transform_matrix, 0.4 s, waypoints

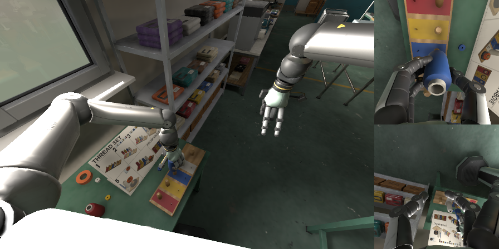R 607 -249 1221, 3 0 -100, -100 0 -3, 34, tips 0 -27 145, 23 103 129, 0 25 147, -23 102 130. L 453 141 963, -1 0 -100, 35 94 0, 40, tips 0 31 145, 23 -17 147, 0 -28 146, -23 -15 146. Base. Camera 134 12 1647, 65 11 -75, 16 -99 0
right matrix: 0.001 -1.000 0.028 0.607 -1.000 -0.001 -0.003 -0.249 0.003 -0.028 -1.000 1.221; gripper: 0.034; thumb: 0.000 -0.027 0.145; index: 0.023 0.103 0.129; middle: 0.000 0.025 0.147; ring: -0.023 0.102 0.130
left matrix: -0.935 0.355 -0.010 0.453 0.355 0.935 0.001 0.141 0.009 -0.003 -1.000 0.963; gripper: 0.040; thumb: 0.000 0.031 0.145; index: 0.023 -0.017 0.147; middle: 0.000 -0.028 0.146; ring: -0.023 -0.015 0.146
base: 0.000 0.000 0.000

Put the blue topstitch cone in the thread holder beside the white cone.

right matrix: 0.001 -1.000 0.028 0.607 -1.000 -0.001 -0.002 -0.248 0.002 -0.028 -1.000 1.221; index: 0.023 0.104 0.129; middle: 0.000 0.026 0.147; ring: -0.023 0.103 0.129
left matrix: -0.936 0.352 -0.003 0.453 0.352 0.936 -0.002 0.141 0.003 -0.003 -1.000 0.955; gripper: 0.026; thumb: 0.000 0.015 0.141; index: 0.023 -0.008 0.144; middle: 0.000 -0.020 0.144; ring: -0.023 -0.007 0.144
